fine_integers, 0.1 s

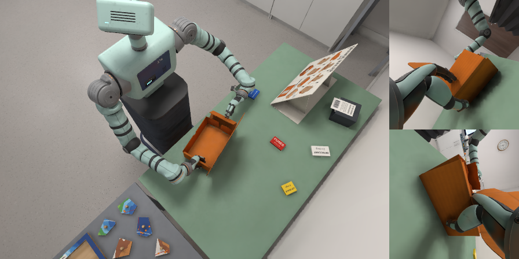R 483 -117 27, 38 28 -88, -27 95 18, 5, tips 12 31 103, 18 49 103, 3 48 105. L 412 185 69, 22 -67 -71, -6 72 -69, 55, tips 13 -6 104, 17 -71 106, 3 -76 105. Base. Camera 704 -329 1143, -31 27 -91, 72 69 -4
48270,-11733,2675,-3189,26815,3299,546,1171,3053,10345,1765,4900,10325,322,4817,10491,41224,18457,6913,-2019,27414,-10938,5456,1281,-628,10440,1748,-7119,10553,311,-7568,10470,0,0,0

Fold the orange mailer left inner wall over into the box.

48351,-11691,2015,-3261,26708,3407,0,1390,4475,9836,1754,4745,10327,342,4452,10348,42354,14791,8035,-1120,26156,-10405,5374,1288,-637,10443,1749,-7245,10560,311,-7341,10531,1,4,0
